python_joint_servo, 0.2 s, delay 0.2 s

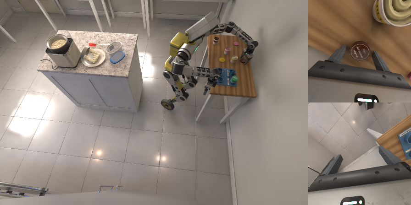R joints -22 134 27 114 127 -73 38, 377 -273 1013, 0 0 -100, 0 100 0, 110. L joints 88 51 -95 69 -89 83 -112, 530 367 854, 0 0 -100, -76 65 0, 80. Torso joints 353. Base. Camera 445 -1120 2204, -28 37 -89, 83 56 -4
right.servo_j([-0.390, 2.336, 0.470, 1.998, 2.208, -1.267, 0.660])
right.gripper.move(0.110)
left.servo_j([1.532, 0.887, -1.660, 1.212, -1.548, 1.450, -1.948])
left.gripper.move(0.080)
torso.move(0.353)
base.move(0.000, 0.000, 0.000)

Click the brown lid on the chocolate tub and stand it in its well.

left.servo_j([1.533, 0.891, -1.662, 1.222, -1.554, 1.445, -1.941])
left.gripper.move(0.046)
